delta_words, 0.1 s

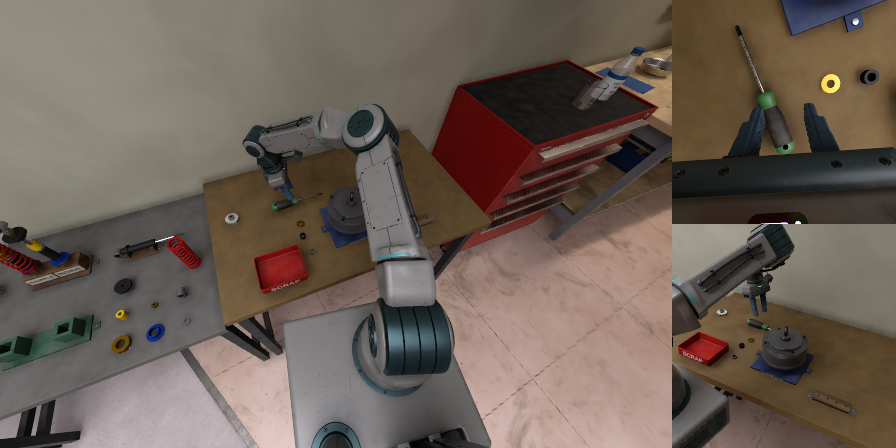R -162 693 615, 25 97 3, 13 0 -99, 41. Base. Head -12 55. Camera 796, 0 82 57, 100 0 0

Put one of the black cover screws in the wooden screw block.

R right 47 up 18 near 9 tipnear 1 cw 10 tipleft 6 B500500500 E500500
